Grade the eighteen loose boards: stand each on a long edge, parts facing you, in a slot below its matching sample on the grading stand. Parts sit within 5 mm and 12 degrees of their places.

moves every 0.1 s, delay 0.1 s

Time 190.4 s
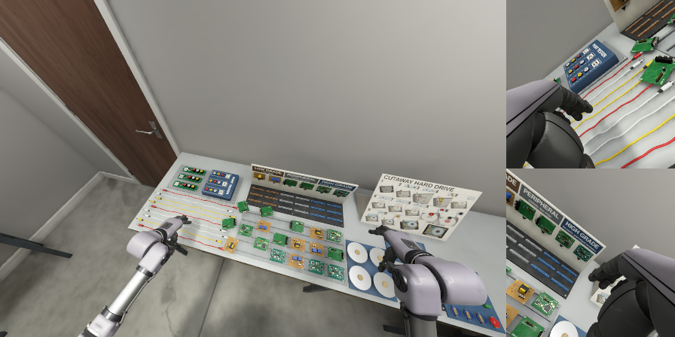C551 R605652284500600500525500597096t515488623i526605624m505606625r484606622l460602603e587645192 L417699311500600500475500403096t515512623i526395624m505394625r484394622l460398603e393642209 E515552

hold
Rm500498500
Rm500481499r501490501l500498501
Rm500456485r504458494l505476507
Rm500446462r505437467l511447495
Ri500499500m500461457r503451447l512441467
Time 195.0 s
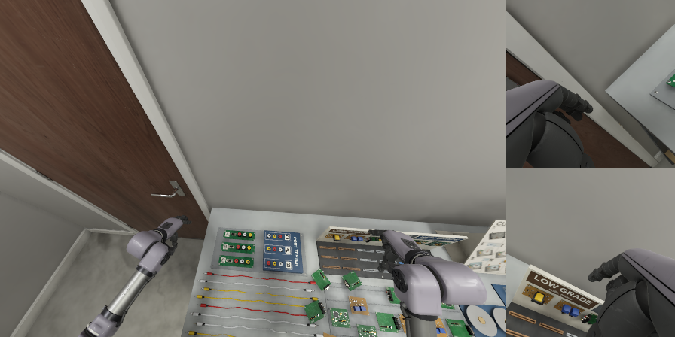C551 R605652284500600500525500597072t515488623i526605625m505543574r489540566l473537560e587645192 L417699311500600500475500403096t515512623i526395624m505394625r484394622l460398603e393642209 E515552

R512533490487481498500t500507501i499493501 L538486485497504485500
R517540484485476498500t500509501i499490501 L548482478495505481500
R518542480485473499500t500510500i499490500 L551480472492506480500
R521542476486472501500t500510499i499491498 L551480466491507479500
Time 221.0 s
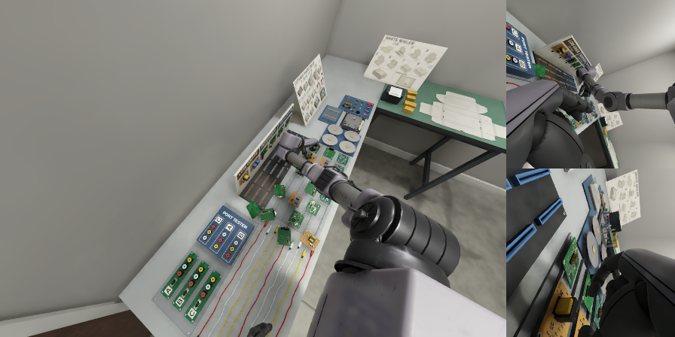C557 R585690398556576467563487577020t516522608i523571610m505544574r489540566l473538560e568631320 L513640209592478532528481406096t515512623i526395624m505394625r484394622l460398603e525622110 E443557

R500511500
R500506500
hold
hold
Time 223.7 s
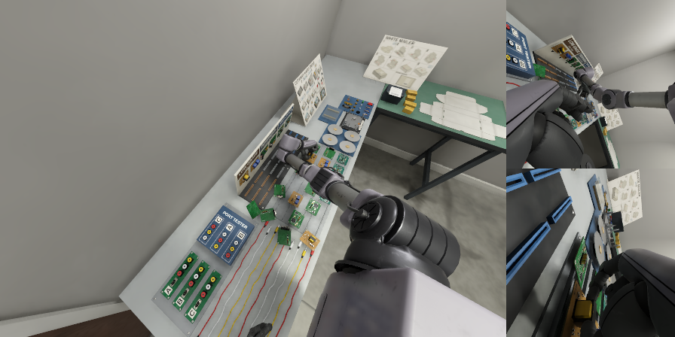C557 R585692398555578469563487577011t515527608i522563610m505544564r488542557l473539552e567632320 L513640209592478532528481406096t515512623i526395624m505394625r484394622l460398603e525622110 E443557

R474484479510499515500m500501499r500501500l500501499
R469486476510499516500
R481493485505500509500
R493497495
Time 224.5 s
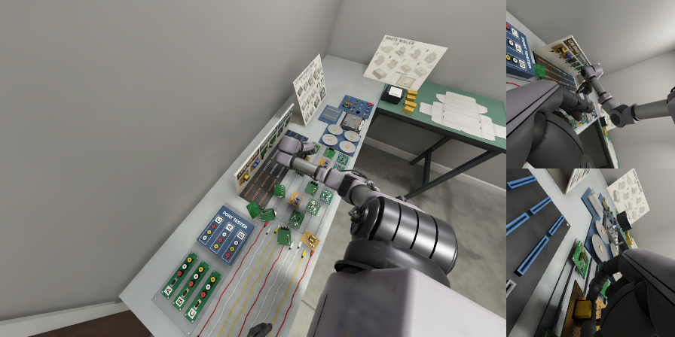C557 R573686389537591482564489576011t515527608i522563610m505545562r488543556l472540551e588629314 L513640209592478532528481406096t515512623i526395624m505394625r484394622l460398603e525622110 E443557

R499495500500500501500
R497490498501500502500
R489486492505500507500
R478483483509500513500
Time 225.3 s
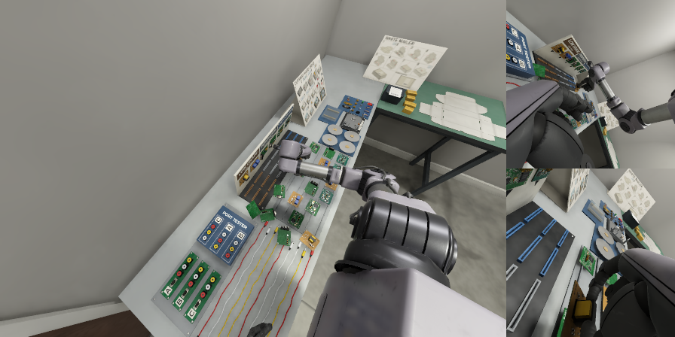C557 R557678379513599499566492574011t515527608i522563610m505545562r488543556l472540551e601622313 L513640209592478532528481406096t515512623i526395624m505394625r484394622l460398603e525622110 E443557

R450500464513500520500
R448501463513500520500
R449503464513500520500
R450504465514500520500
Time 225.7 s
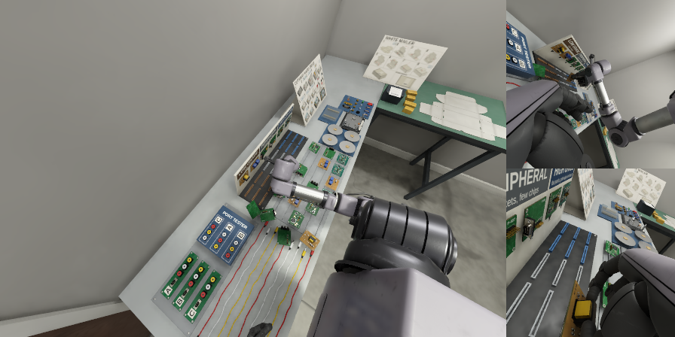C557 R531677362479596521568498573011t515527608i522563610m505545562r488543556l472540551e591643285 L513640209592478532528481406096t515512623i526395624m505394625r484394622l460398603e525622110 E443557

R450506464514499521500
R451507465515499521500
R457509469516500522500
R466511475515500521500
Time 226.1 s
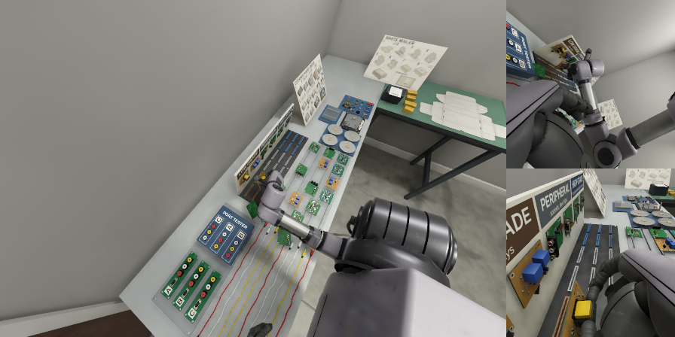C557 R511679349456581538568502574011t515527608i522563610m505545562r488543556l472540551e578651260 L513640209592478532528481406096t515512623i526395624m505394625r484394622l460398603e525622110 E443557

R481508486509499514500
hold
R500501500
hold
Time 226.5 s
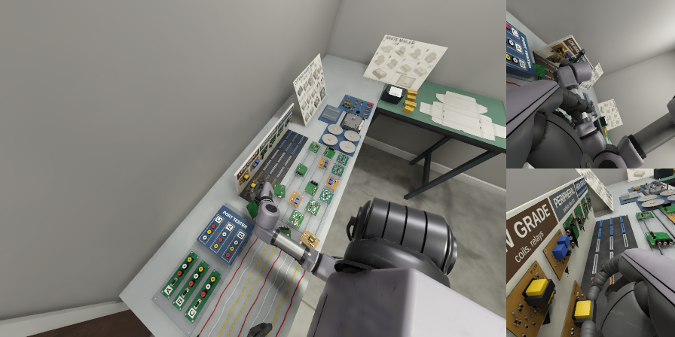C557 R501681342441564548567505574011t515527608i522563610m505545562r488543556l472540551e574650247 L513640209592478532528481406096t515512623i526395624m505394625r484394622l460398603e525622110 E443557

hold
hold
R496510504500500501500
R492519507
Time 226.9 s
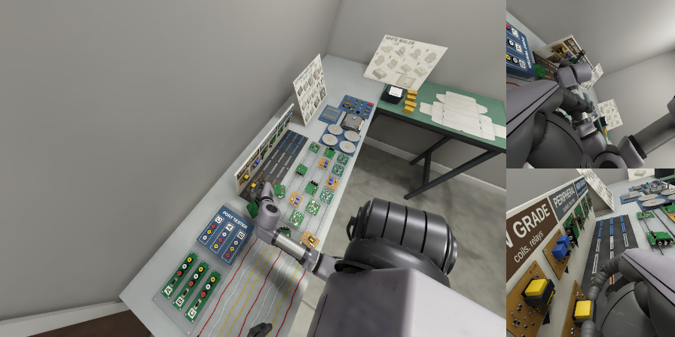C557 R501681342440564548566506575011t515527608i522563610m505545562r488543556l472540551e574650247 L513640209592478532528481406096t515512623i526395624m505394625r484394622l460398603e525622110 E443557

R494518506501500501500
R497514503
R499511499
R498508498499500500500
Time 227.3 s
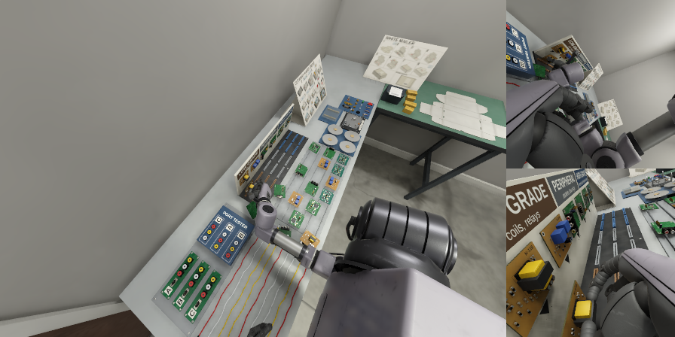C557 R499688345440563549566506575011t515527608i522563610m505545562r488543556l472540551e573651251 L513640209592478532528481406096t515512623i526395624m505394625r484394622l460398603e525622110 E443557

R499507500496500502500
R501505502493500504500
R501503502495500503500
R500501500
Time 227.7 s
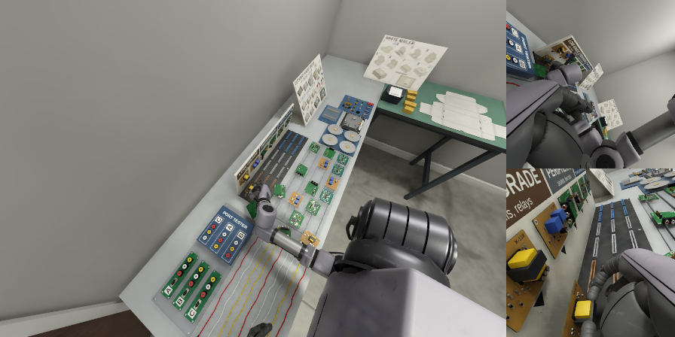C557 R499691345437564545566512574011t515527608i522563610m505545562r488543556l472540551e573651252 L513640209592478532528481406096t515512623i526395624m505394625r484394622l460398603e525622110 E443557

hold
hold
Rt502506499i499493497
Rt501502499i500498499
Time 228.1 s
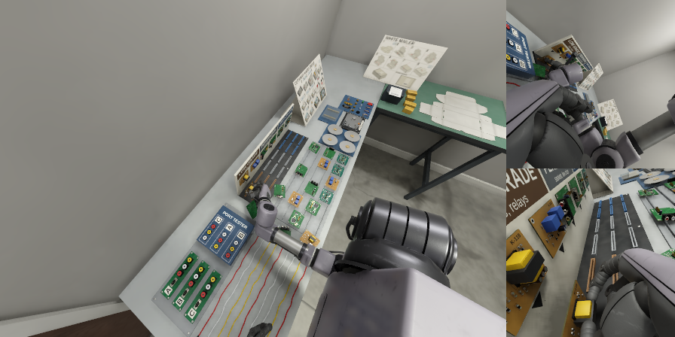C557 R499692345437564544566514574011t515527608i522563610m505545562r488543556l472540551e573651252 L513640209592478532528481406096t515512623i526395624m505394625r484394622l460398603e525622110 E443557

Rt500499500i500501500
hold
Rt500499500i500501500
Rt500499500
Rt500497500i500503500
Rt500495501i501504500
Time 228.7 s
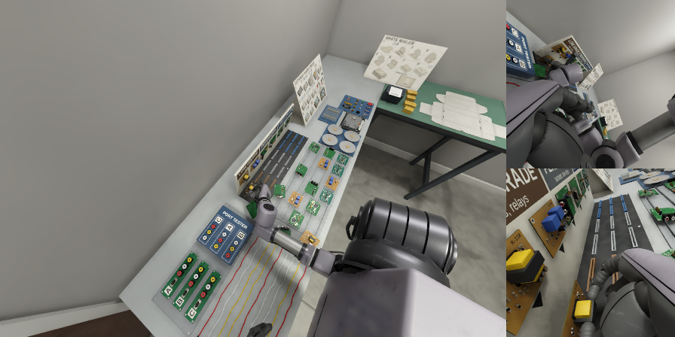C557 R499692344437564544566514574015t515525608i523565610m505545562r488543556l472540551e573651252 L513640209592478532528481406096t515512623i526395624m505394625r484394622l460398603e525622110 E443557

Rt500497500i500504500m500500501r500499501l500500501
Rt501500500m500499506r500498505l500499504
R501499500r500499505l500499504
R504495498t500501500m500500506r500499505l500499505
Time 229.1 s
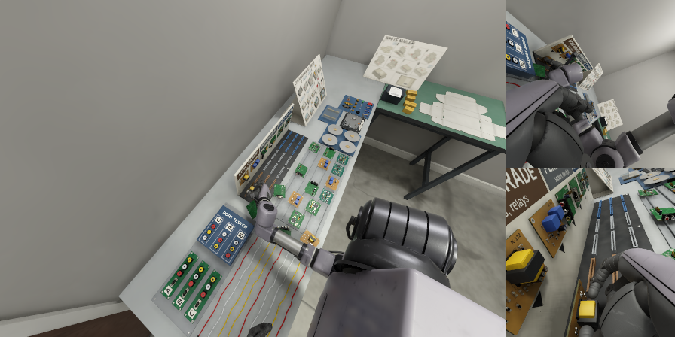C557 R499692344437564544566514574019t515522608i523569610m505544566r488541559l473539554e573651252 L513640209592478532528481406096t515512623i526395624m505394625r484394622l460398603e525622110 E443557

R509491495500498499500t500501500m500500506r500499505l500499504
R517486490498489496500m500500505r500499504l500499504
R521483488497480493500r500499503
R518484490498475491500m500500502
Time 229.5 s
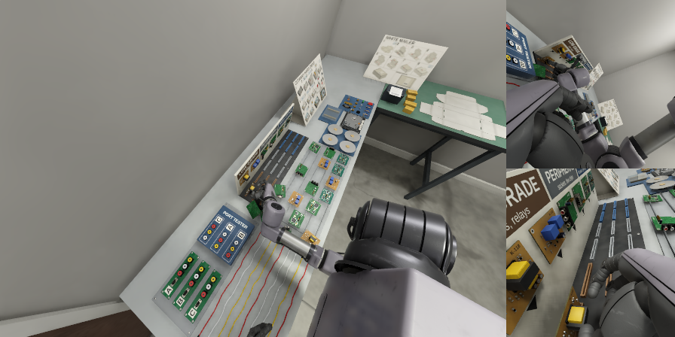C557 R504687341435567536558513581018t515523608i523569610m505544573r489540565l473538559e579649250 L513640209592478532528481406096t515512623i526395624m505394625r484394622l460398603e525622110 E443557

R512488493499476491500
R505494497499485494500
R501498499
hold
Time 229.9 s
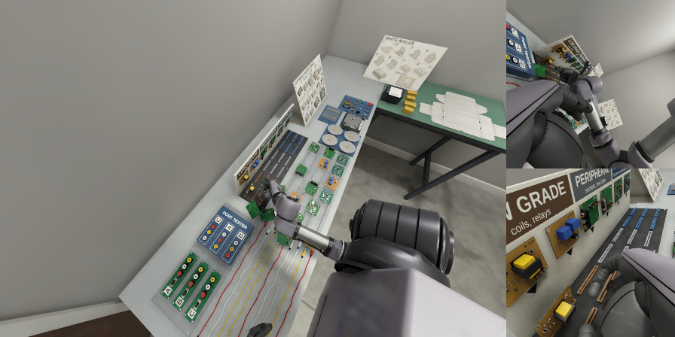C557 R508683338435575516535509593018t515523608i523569610m505544574r489540566l473538559e594644256 L513640209592478532528481406096t515512623i526395624m505394625r484394622l460398603e525622110 E443557

hold
hold
Rt500498504i500504505m500500504
Rt499489512i501515513m500505522
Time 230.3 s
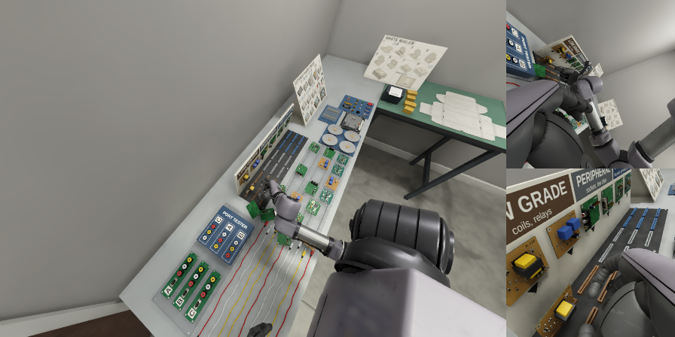C557 R508683338435575516535510593018t515523609i523570610m505544575r489540566l473538559e595644256 L513640209592478532528481406096t515512623i526395624m505394625r484394622l460398603e525622110 E443557

Rt499476515i502527514m500528543
Rt500470509i502526508m500551542
Ri502519501m500553525
Rm500535507
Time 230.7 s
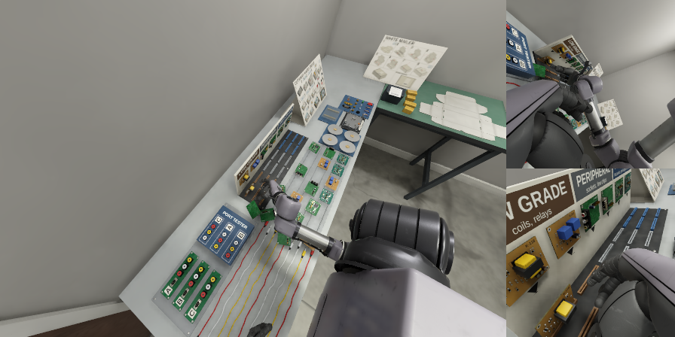C557 R508683338435575516535510593081t515496624i525601625m505582623r489540566l473538559e595644256 L513640209592478532528481406096t515512623i526395624m505394625r484394622l460398603e525622110 E443557

Rt500495499m500516500
hold
hold
R504496498501487494500t500509502i500497501m500497500
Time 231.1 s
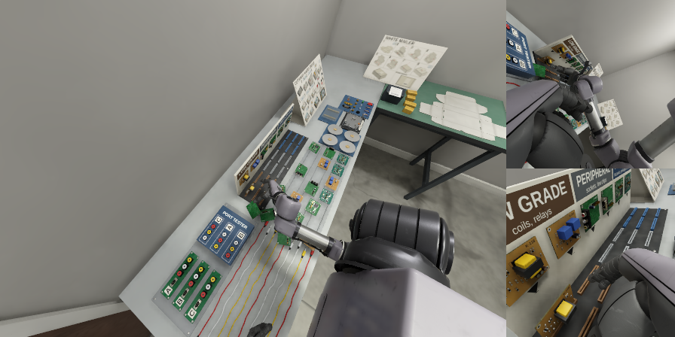C557 R508683338435575516535510593096t515488623i526604625m505606625r489540566l473538559e595644256 L513640209592478532528481406096t515512623i526395624m505394625r484394622l460398603e525622110 E443557

R506492496503474489500t500513502i499493501m500493500
R507491498504467485500t500514501i499490500m500490500
R504493498504464484500t500511500i499492499m500489500
R501493498505462484500t500509500m500489500
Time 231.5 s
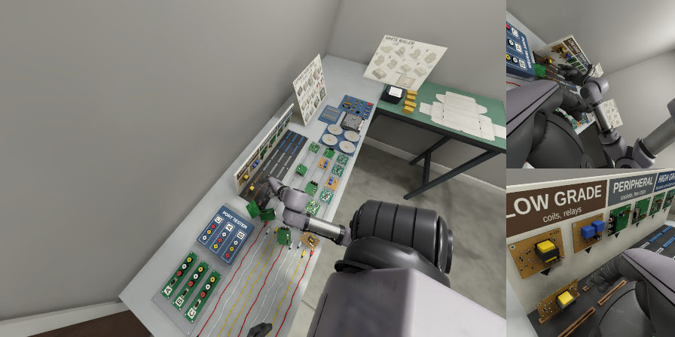C557 R511681336447585497497502600078t515502625i525593627m505598625r489540566l473538559e605638267 L513640209592478532528481406096t515512623i526395624m505394625r484394622l460398603e525622110 E443557

R501493497506462484500t500509500i500496499m500489500
R501492497506462484500t500510500i499493500m500490500
R500493496506463485500t500511500i499490500m500490500
R500493495505462486500t500510500i499490500m500490500
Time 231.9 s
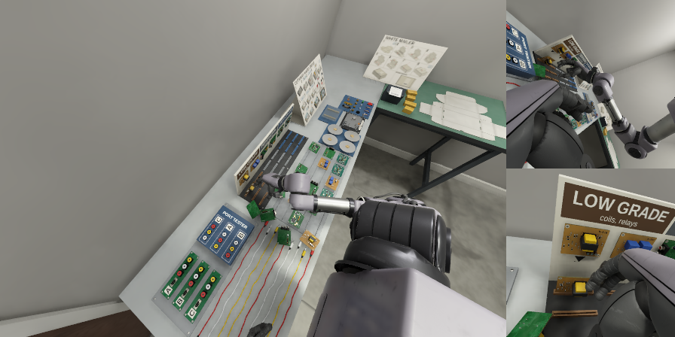C557 R512678334476596482443501582056t515514625i524586625m505584625r489540566l473538560e614624291 L513640209592478532528481406096t515512623i526395624m505394625r484394622l460398603e525622110 E443557

R499493494504461487500t500509500i499490500m500489500
R500494495503461490500t500509500i499490500m500489500
R499496493502460492500t500508500i499489500m500489500
R499498492499460496500t500504500i499489500m500495500
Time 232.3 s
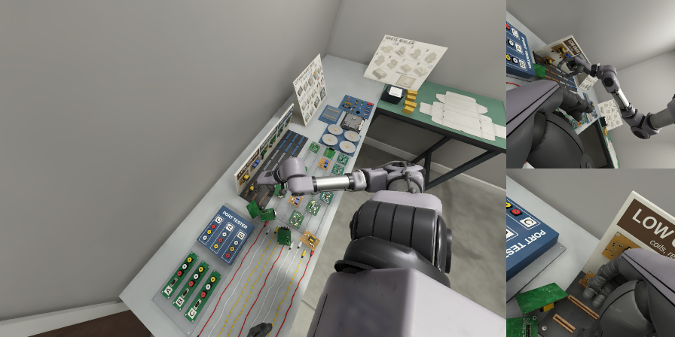C557 R513675331507598484405512530027t515527625i523571625m505568626r489540566l473538560e612608315 L513640209592478532528481406096t515512623i526395624m505394625r484394622l460398603e525622110 E443557

R498499490496460499500t500503500i500495500m500495500
R498501491494464504500t500500499i500498500m500499500
R498503490491466509500t500505498i500498499m500497499r500500499l500500499
R499506491488471515500t500501500i500498500m500499500r500501500l500499500
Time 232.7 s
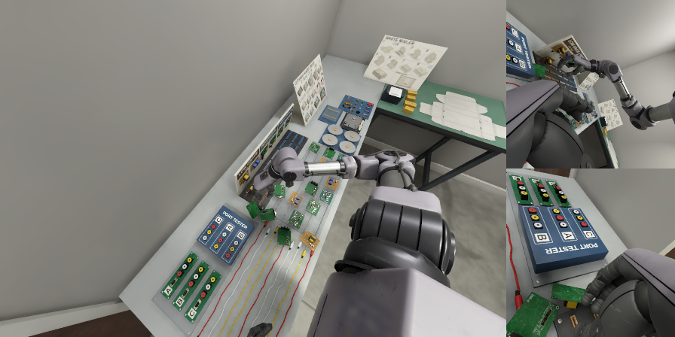C557 R513676326512598482404507473019t515530624i522565625m505564625r489540566l473538559e606607322 L513640209592478532528481406096t515512623i526395624m505394625r484394622l460398603e525622110 E443557

R499508492485475520500r500500501
R500511493484482525500r500500501l500500501
R500513494483488530500
R502513497484496531500
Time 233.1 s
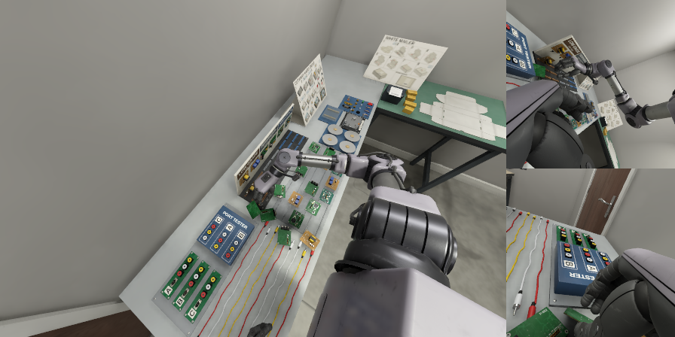C557 R512679323490593464418471450018t515530625i522564625m505563625r489540566l473537560e602611321 L513640209592478532528481406096t515512623i526395624m505394625r484394622l460398603e525622110 E443557

R502512499487502529500
R501507500492504518500
R500502500
R499500501500500501500
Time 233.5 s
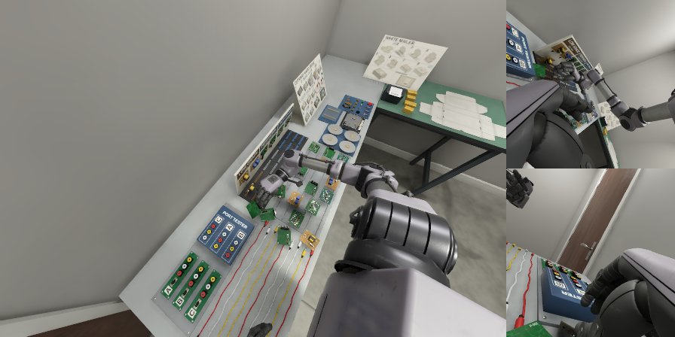C557 R512682322460577451433439458018t515530625i522564625m505563625r489540566l473538560e599620316 L513640209592478532528481406096t515512623i526395624m505394625r484394622l460398603e525622110 E443557

hold
hold
hold
hold
R498506496500500499500
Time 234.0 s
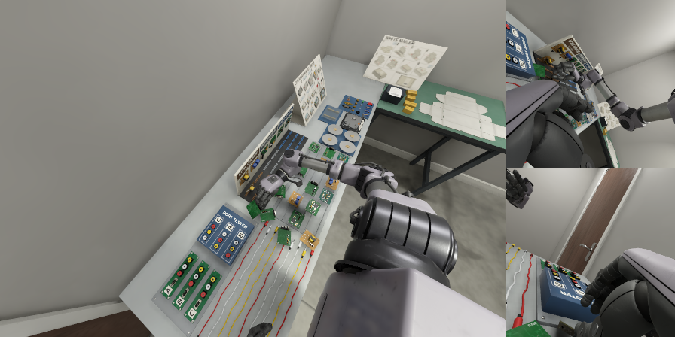C557 R511682322460577451434438458018t515530625i522564625m505563625r489540566l473538560e599620316 L513640209592478532528481406096t515512623i526395624m505394625r484394622l460398603e525622110 E443557

R495512492
R493514490
R493512492
R495510494
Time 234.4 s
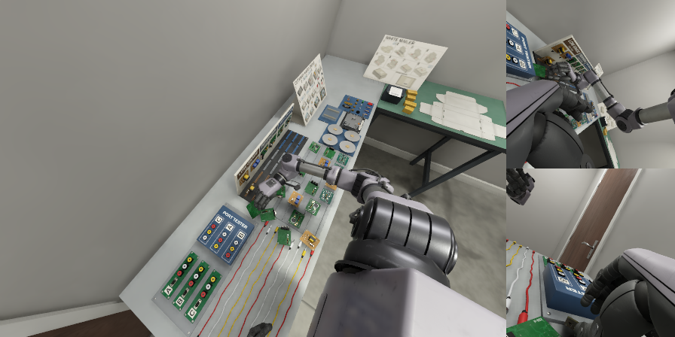C557 R509687319460577451433439458018t515530625i522564625m505563625r489540566l473538560e597625313 L513640209592478532528481406096t515512623i526395624m505394625r484394622l460398603e525622110 E443557

R496508495
R497507496
R497506497
R498503498
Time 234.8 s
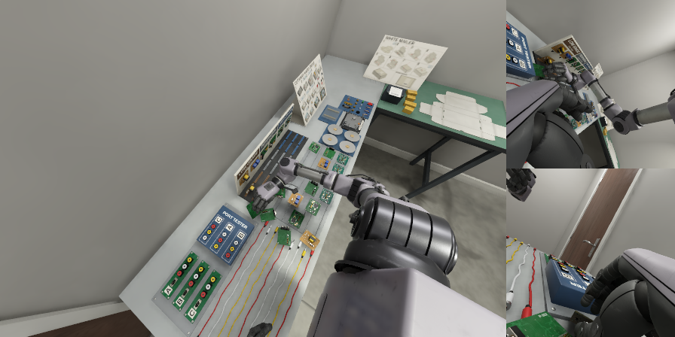C557 R507691317460577451433439458018t515530625i522564625m505563625r489540566l473538560e594629309 L513640209592478532528481406096t515512623i526395624m505394625r484394622l460398603e525622110 E443557

hold
hold
Rt500502500i500498500m500498500
Rt500506500i499495500m500495500
Ri499495500m500495500
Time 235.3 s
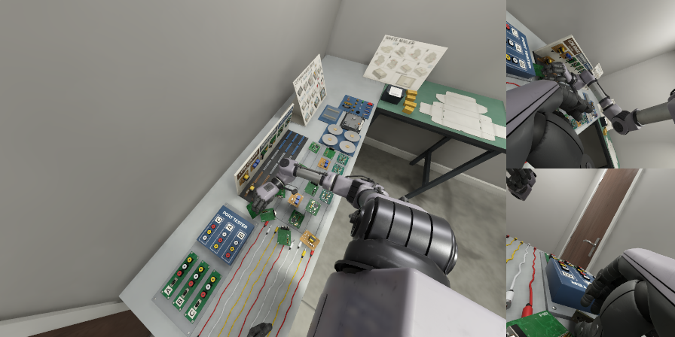C557 R507691317460578451433439458017t515531625i522563625m505563626r489540566l473538560e594630309 L513640209592478532528481406096t515512623i526395624m505394625r484394622l460398603e525622110 E443557

Rt500505500i499494500m500494500
Rt500505500i499494500m500494500
Rt500505500i499494500m500494500
Rt500506500i499494500m500495500
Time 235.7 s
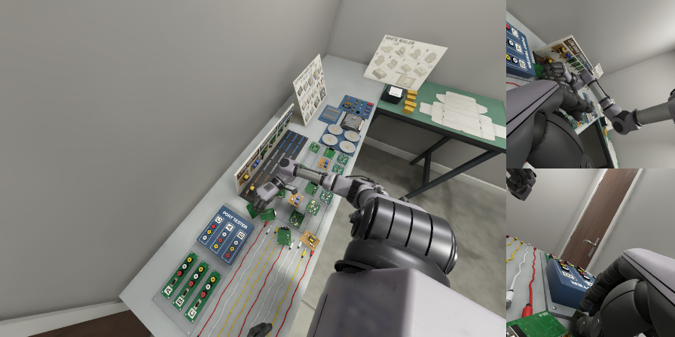C557 R507691317460578451433439458004t515537625i521556626m505556626r489540566l473538560e594630309 L513640209592478532528481406096t515512623i526395624m505394625r484394622l460398603e525622110 E443557

Rt501505498i500497498m500498498r500500499l500500499
Rt501513495i500494497m500494496r500500497l500500498
Rt502520491i499491495m500491494l500500497
Rt503520491i499490496m500491495r500500497
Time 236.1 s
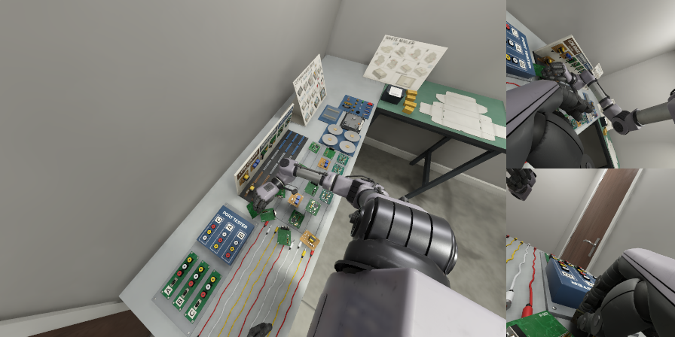C557 R507691317460578451433439458000t515540624i521553625m505553625r489540565l473538559e594630309 L513640209592478532528481406096t515512623i526395624m505394625r484394622l460398603e525622110 E443557

R500499500t503520492i499489496m500490495r500500497l500500498
R500494500r500500497l500500498
R500487500501499499500r500500497l500500498
R500480501505498493500i499488495r500501497l500500498
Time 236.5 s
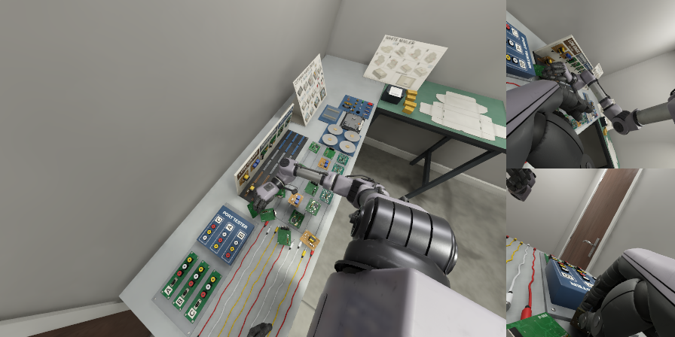C557 R507690316460577451433439458000t515541624i521553626m505552625r489540561l473538556e595629310 L513640209592478532528481406096t515512623i526395624m505394625r484394622l460398603e525622110 E443557

R499475500510497487500
R500477502514500482500r500501498l500501498
R500481504515505479500
R501484506513511479500r500501498l500501498
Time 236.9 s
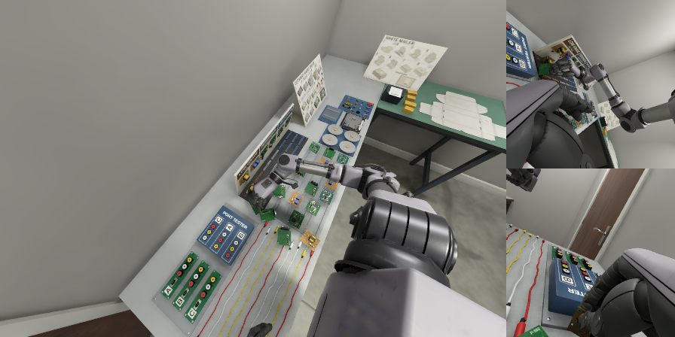C557 R508681317477589461425458449000t515542624i521553626m505552625r488541558l473538554e601618316 L513640209592478532528481406096t515512623i526395624m505394625r484394622l460398603e525622110 E443557

R501487509511516482500
R500491512509521485500
R498494513506525488500r500501499l500501499
R496497513503527492500
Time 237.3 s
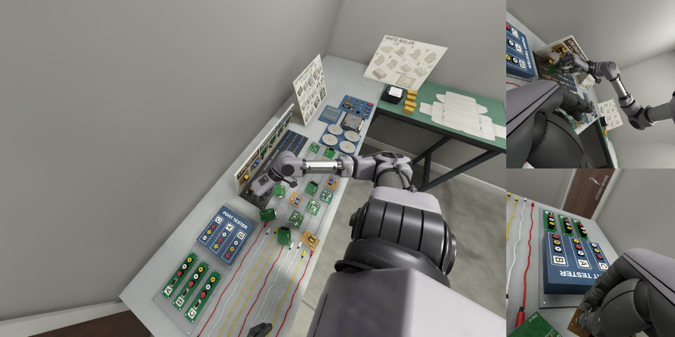C557 R509676322497598480407490464000t515542624i521553626m505552625r488542556l473539552e606608320 L513640209592478532528481406096t515512623i526395624m505394625r484394622l460398603e525622110 E443557

R496500514501528495500
R496502514499528497500
R496504514498528498500
R495506513497529500500
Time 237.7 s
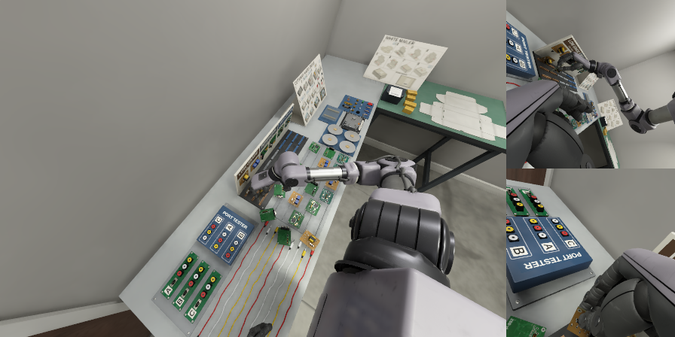C557 R507675328499598483400499504000t515542624i521553626m505552625r488543555l472540551e609610316 L513640209592478532528481406096t515512623i526395624m505394625r484394622l460398603e525622110 E443557

R495506512496528501500
R495507510495526502500
R495507509496522502500
R497505504498513501500
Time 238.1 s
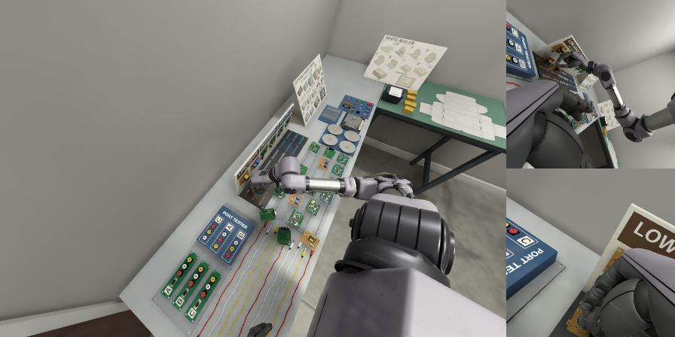C557 R504677333489597479410500544000t515542624i521553626m505552625r488543555l472540551e608621306 L513640209592478532528481406096t515512623i526395624m505394625r484394622l460398603e525622110 E443557

R499502502499505500500
hold
hold
R499505499506495503500
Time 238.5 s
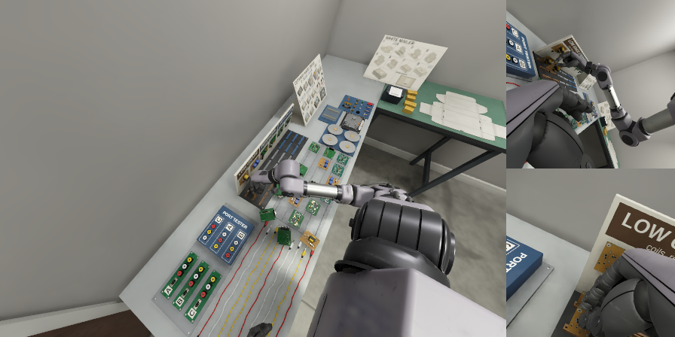C557 R503678334486597478416500554000t515542624i521553626m505552625r488543555l472540551e607625302 L513640209592478532528481406096t515512623i526395624m505394625r484394622l460398603e525622110 E443557

R497509499510491505500
R497510499507494503500
R498508500
R499505501
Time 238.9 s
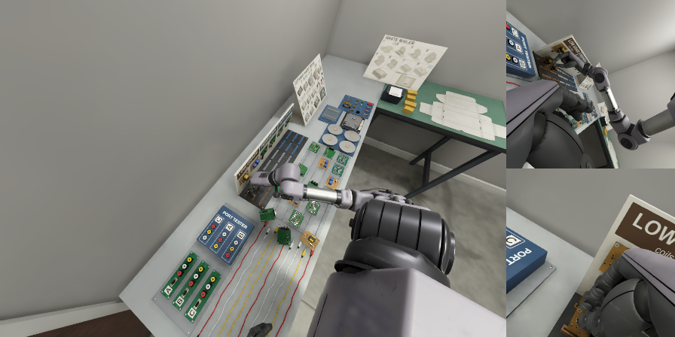C557 R502681334483598486412492546000t515542624i521553626m505552625r488543555l472540551e606629297 L513640209592478532528481406096t515512623i526395624m505394625r484394622l460398603e525622110 E443557

R499502500500500501500
hold
hold
R500501500
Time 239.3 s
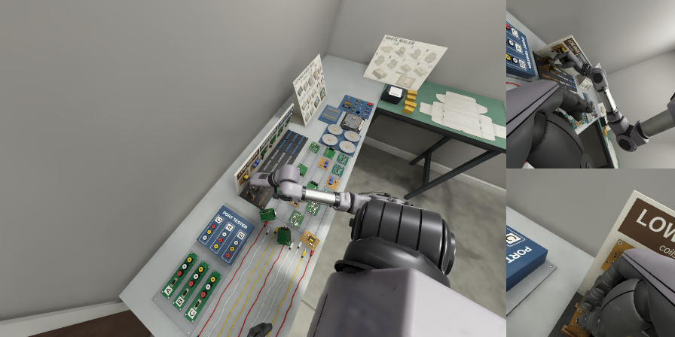C557 R502683334482597486412491546000t515542624i521553626m505552625r488543555l472540551e605630295 L513640209592478532528481406096t515512623i526395624m505394625r484394622l460398603e525622110 E443557

R500503499
R499505498
R498505499
R500505501496500502500
